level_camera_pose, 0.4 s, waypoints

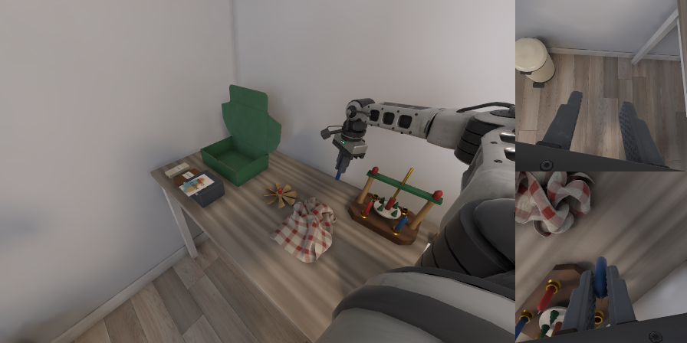R 297 392 536, 0 100 0, -19 0 98, 13. L -425 129 25, -33 83 45, 81 0 59, 40. Base. Head -36 37. Camera 561, 0 61 80, 100 0 0
R574598384500600500481500598013 L394532256467583545581500559040 B500500500 E500500

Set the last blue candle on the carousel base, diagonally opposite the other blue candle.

R592601392500600500446499584000
